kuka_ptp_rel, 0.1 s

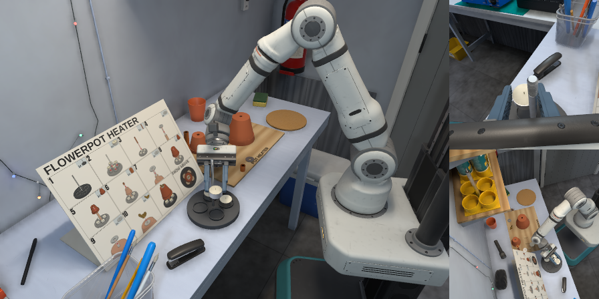R joints 8 27 119 60 72 34, 485 124 917, -10 84 -52, 99 13 0, 36. Torso joints 410. Camera 366 763 1500, 12 -81 -57, -99 -15 0

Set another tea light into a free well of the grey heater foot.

PTP_REL {A1 0.05, A2 1.66, A3 0.08, A4 0.52, A5 -0.82, A6 -1.64}
GRIP(32.7)
